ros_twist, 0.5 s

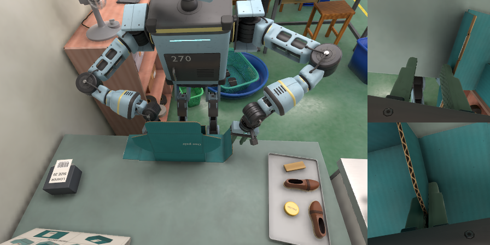R 416 -168 358, 33 1 -95, 3 -100 0, 3. L 397 220 406, 1 -22 -98, 3 -98 22, 32. Base. Camera 955 105 1280, -60 -13 -79, -10 99 -9

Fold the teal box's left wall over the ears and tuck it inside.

right_twist: {linear: {x: 0.000, y: 0.000, z: 0.000}, angular: {x: 0.00, y: 0.00, z: 0.00}}
right_gripper: {position: 0.000}
left_twist: {linear: {x: 0.001, y: -0.023, z: -0.053}, angular: {x: -0.03, y: -0.01, z: 0.00}}
left_gripper: {position: 0.044}
cmd_vel: {linear: {x: 0.000, y: 0.000}, angular: {z: 0.000}}
